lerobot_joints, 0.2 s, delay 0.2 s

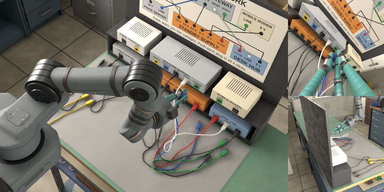R joints -6 70 65 130 93 92 -131, 605 -210 190, 94 -1 -35, 35 0 94, 16. Torso joints 911. Base. Camera -140 -593 1257, 48 36 -80, 64 -77 4
{"j1.pos": -6.2, "j2.pos": 69.9, "j3.pos": 64.9, "j4.pos": 129.6, "j5.pos": 93.4, "j6.pos": 91.7, "j7.pos": -130.8, "grip.pos": 13, "t1.pos": 910.8, "forward.pos": 0.0, "left.pos": 0.0, "turn_left.pos": 0.0}

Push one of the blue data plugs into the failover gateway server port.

{"j1.pos": -24.4, "j2.pos": 80.4, "j3.pos": 65.0, "j4.pos": 137.4, "j5.pos": 97.2, "j6.pos": 100.6, "j7.pos": -139.7, "grip.pos": 0, "t1.pos": 908.0, "forward.pos": 0.0, "left.pos": 0.0, "turn_left.pos": 0.0}
